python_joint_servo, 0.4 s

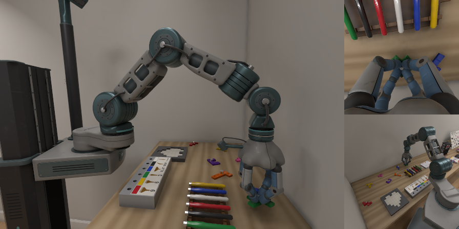R joints 42 -15 41 87 0 51 -46, 582 -316 52, 1 0 -100, 95 32 1, 9, tips 0 -14 157, 14 0 157, 0 14 157, -14 0 157. Torso joints 579. Base. Camera 291 -711 340, 14 98 -13, 99 -14 -3
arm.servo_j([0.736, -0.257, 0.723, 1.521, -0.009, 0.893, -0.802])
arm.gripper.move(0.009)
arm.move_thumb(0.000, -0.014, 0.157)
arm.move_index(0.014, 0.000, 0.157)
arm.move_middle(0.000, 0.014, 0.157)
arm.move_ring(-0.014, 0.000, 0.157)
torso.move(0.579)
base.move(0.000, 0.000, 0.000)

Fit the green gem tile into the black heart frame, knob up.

arm.servo_j([0.684, -0.306, 0.498, 1.775, -0.004, 0.865, -0.624])
arm.gripper.move(0.000)
arm.move_thumb(0.000, -0.005, 0.152)
arm.move_index(0.000, 0.000, 0.149)
arm.move_middle(0.000, -0.001, 0.149)
arm.move_ring(0.001, 0.000, 0.149)
